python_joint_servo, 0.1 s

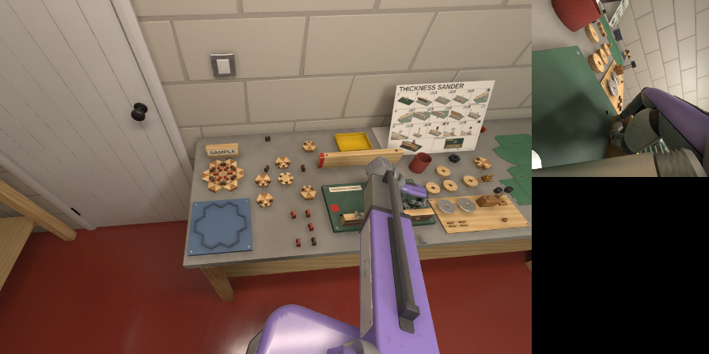R joints -1 74 138 -60 -85 73, 634 -165 45, -34 -42 -84, 40 -88 27, 0, tips 15 34 122, 16 64 123, 7 32 77, -8 29 70, -17 30 60. Torso joints 699. Base. Camera 26 196 831, 57 20 -80, 33 -94 0
arm.servo_j([-0.019, 1.296, 0.138, -1.040, -1.479, 1.271])
arm.gripper.move(0.000)
arm.move_thumb(0.015, 0.034, 0.122)
arm.move_index(0.016, 0.064, 0.123)
arm.move_middle(0.007, 0.032, 0.077)
arm.move_ring(-0.008, 0.029, 0.070)
arm.move_little(-0.017, 0.030, 0.060)
torso.move(0.699)
base.move(0.000, 0.000, 0.000)

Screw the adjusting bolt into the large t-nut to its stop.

arm.servo_j([0.093, 1.391, 0.171, -0.660, -1.566, 0.892])
arm.gripper.move(0.001)
arm.move_thumb(0.015, 0.032, 0.122)
arm.move_index(0.015, 0.065, 0.123)
arm.move_little(-0.016, 0.030, 0.061)
